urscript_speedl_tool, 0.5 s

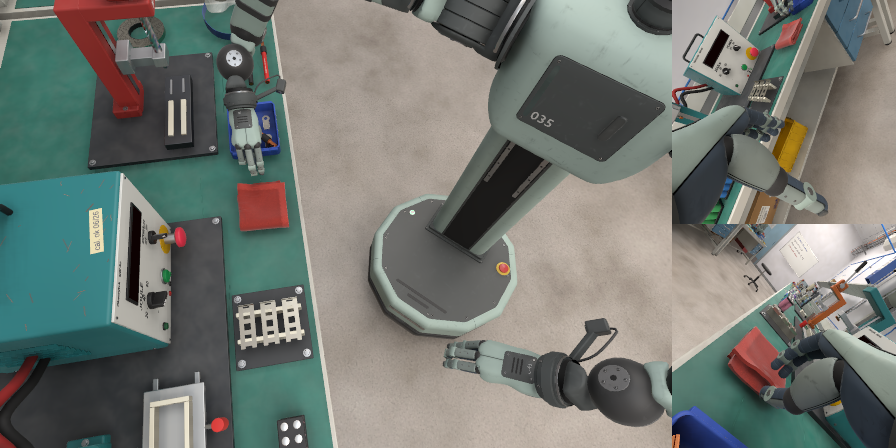R -142 704 450, 6 93 -37, 14 -37 -92, 20, tips 13 23 105, 19 56 106, 5 56 105, -8 34 55. L 248 640 58, -1 100 1, 94 1 -35, 81, tips 13 10 103, 18 -89 104, 3 -89 105, -11 -90 102. Camera 760, 3 91 41, 100 -3 0

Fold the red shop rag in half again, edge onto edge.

speedl(in_tool([-0.002, 0.041, 0.017, 0.39, 0.00, 0.00]), a=5) # right
rq_move(170) # right
set_thumb([0.000, -0.009, -0.001]) # right
set_index([0.000, 0.006, 0.000]) # right
set_middle([0.000, 0.008, -0.001]) # right
set_ring([0.000, 0.000, 0.000]) # right
speedl(in_tool([-0.001, 0.000, 0.000, 0.00, 0.00, 0.00]), a=5) # left
rq_move(0) # left
set_thumb([0.000, 0.000, 0.000]) # left
set_index([0.000, 0.000, 0.000]) # left
set_middle([0.000, 0.000, 0.000]) # left
set_ring([0.000, 0.000, 0.000]) # left
